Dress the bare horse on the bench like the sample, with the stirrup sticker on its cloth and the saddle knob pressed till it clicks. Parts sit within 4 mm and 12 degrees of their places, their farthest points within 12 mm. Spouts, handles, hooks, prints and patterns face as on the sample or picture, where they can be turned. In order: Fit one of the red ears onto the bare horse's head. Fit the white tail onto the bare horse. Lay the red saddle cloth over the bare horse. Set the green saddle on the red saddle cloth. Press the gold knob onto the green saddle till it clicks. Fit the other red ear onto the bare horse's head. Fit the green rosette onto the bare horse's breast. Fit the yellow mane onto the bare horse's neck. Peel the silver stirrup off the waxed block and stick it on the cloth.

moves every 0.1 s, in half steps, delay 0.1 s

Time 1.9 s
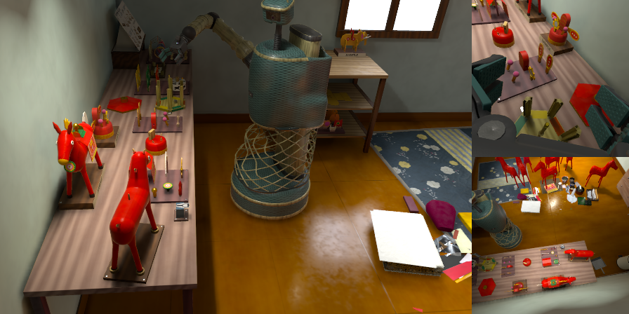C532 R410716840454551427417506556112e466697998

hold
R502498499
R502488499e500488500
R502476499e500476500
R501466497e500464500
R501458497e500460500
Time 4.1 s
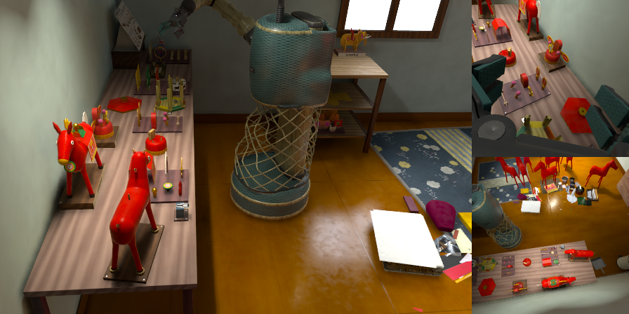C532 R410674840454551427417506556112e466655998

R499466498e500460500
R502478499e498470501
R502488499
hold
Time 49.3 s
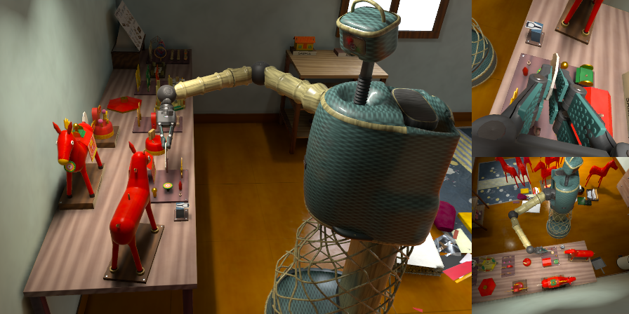C532 R434737639505573432400502494009e536687736

R518456401514504501500
R517458399513502499500
R515458400512502500500
R513458400512502500500
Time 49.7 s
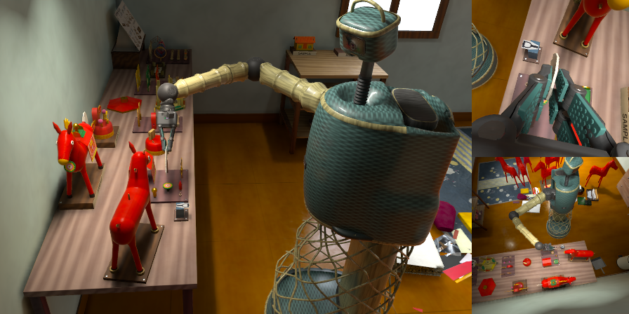C532 R437729621504579439400502497009e530681732

R513460400511502498500
R512460398509502499500
R511460396510502501500
R509462397510502501500
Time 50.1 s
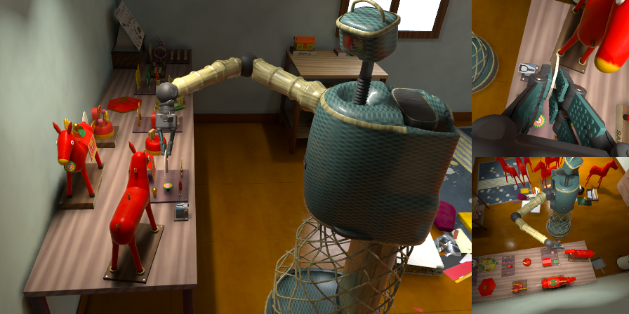C532 R440719596503584446400502499009e516670719

R508462395509502499500
R504464397509502499500e444466429
R503464396507502500500
R501468395507502500500
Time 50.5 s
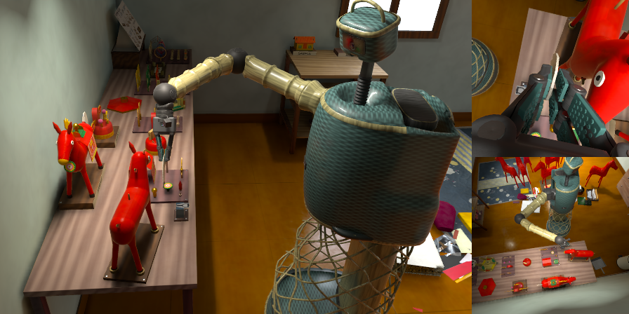C532 R441712577502588452400503500009e507663708

R498468394507502500500
R495472394507502500500
R491474394508502502500
R487478396510502501500
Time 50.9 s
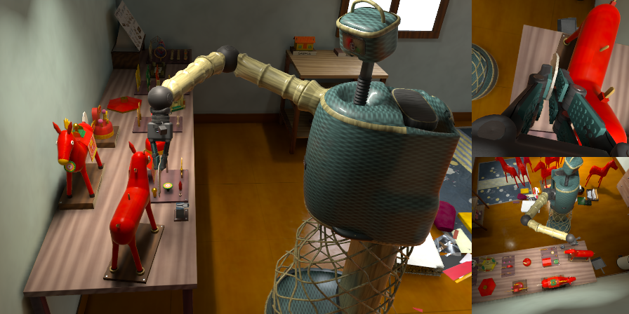C532 R441706554501590457400502502009e496655688

R485478395509504499500
R482484395507504500500
R475488394508502502500
R469492397508502502500
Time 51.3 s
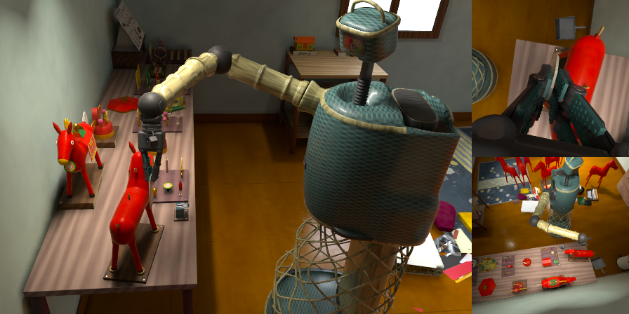C532 R436702529501593464400502504009e487647658

R466496395508502502500
R461502398508502502500
R456508403510502501500
R450516404510504501500
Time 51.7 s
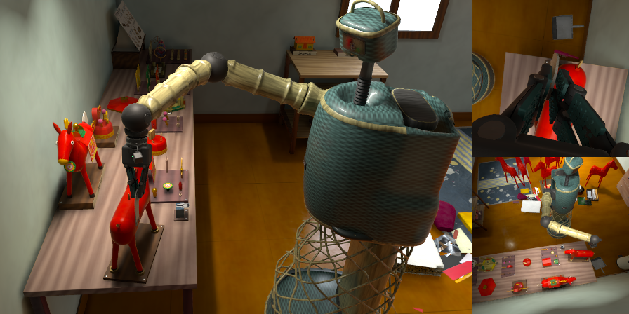C532 R429701509500595470400502505009e483645638

R448522408508504502500
R450530423508502502500
R455536443508502502500
R463544469508502502500
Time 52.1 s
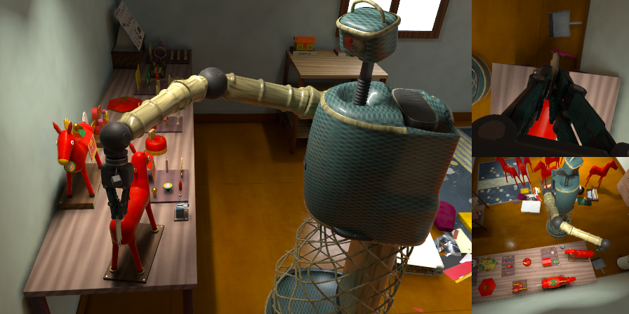C532 R418708489500597478400502507009e484652603

R474548495508502502500
R482540513506502503500
R492526518
R500512512
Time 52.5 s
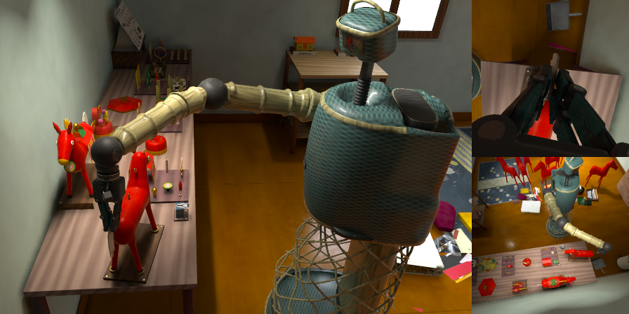C532 R414716489499598482400501508009e484656598

R501504506
hold
R500500500
R500500500
hold
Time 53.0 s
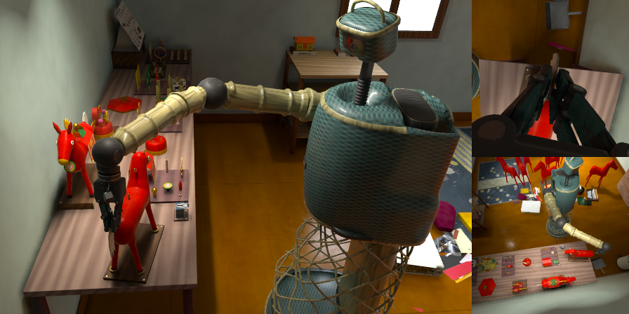C532 R414717490499598482400500508009e483656599

R499500503
R500502504
hold
R500500500
hold
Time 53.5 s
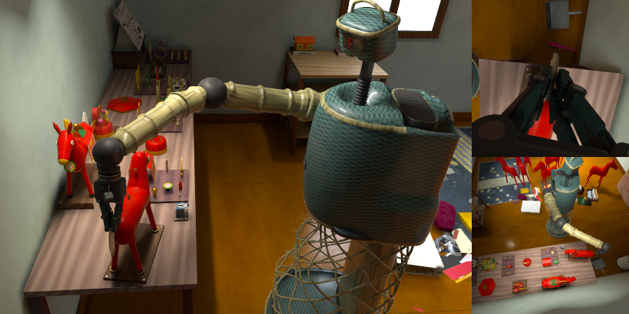C532 R414717491499598482400500508009e483656600

hold
R502504503
R502508508
R501510509
